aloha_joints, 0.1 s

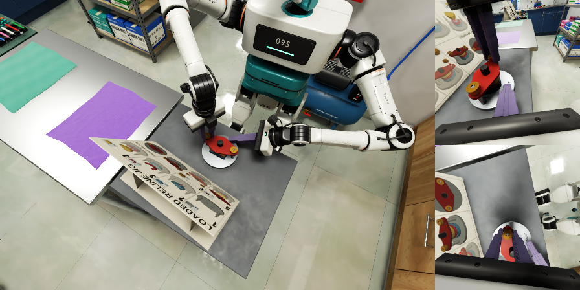R joints 128 17 -133 90 -50 66 166, 489 -117 82, 0 0 -100, -89 46 0, 26. L joints 62 45 -77 116 -96 36 -17, 433 -35 31, 18 -82 -54, -98 -21 0, 0. Torso joints 330. Base. Camera 796 86 736, -40 -21 -89, -46 89 0
[1.080, 0.790, -1.344, 2.017, -1.679, 0.621, -0.299, 0.00, 2.235, 0.303, -2.324, 1.562, -0.866, 1.159, 2.903, 0.20, 0.330, 0.000, 0.000, 0.000]

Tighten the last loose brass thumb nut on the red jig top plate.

[1.081, 0.788, -1.347, 2.014, -1.682, 0.627, -0.297, 0.00, 2.235, 0.302, -2.325, 1.561, -0.868, 1.159, 2.902, 0.32, 0.330, 0.000, 0.000, 0.000]
